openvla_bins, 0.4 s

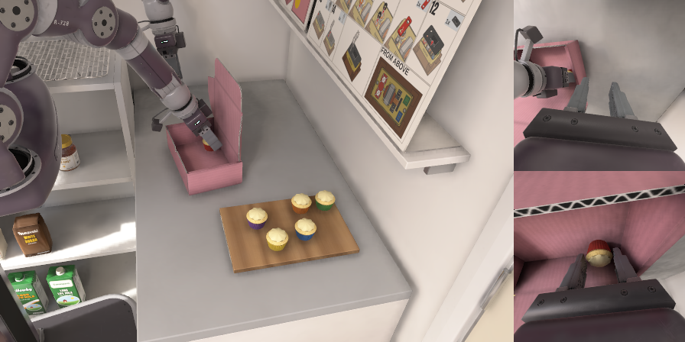R -122 -87 1137, 42 55 72, -44 -57 69, 50. L -221 -256 1143, 14 86 49, -10 -48 87, 39. Base. Camera 683, 4 -78 -63

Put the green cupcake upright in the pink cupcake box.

126 96 79 127 125 131 135 128 128 128 128 128 128 105 128 128 128
